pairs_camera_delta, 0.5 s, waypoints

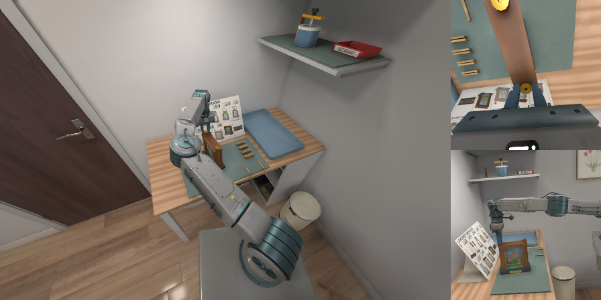R -118 -112 909, 0 67 74, -94 26 -24, 25. Camera 810, 0 -67 -74

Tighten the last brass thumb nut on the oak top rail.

position x=+1 y=+0 z=+0 rotation rx=+0.0 ry=+7.4 rz=+8.2 grip=+10
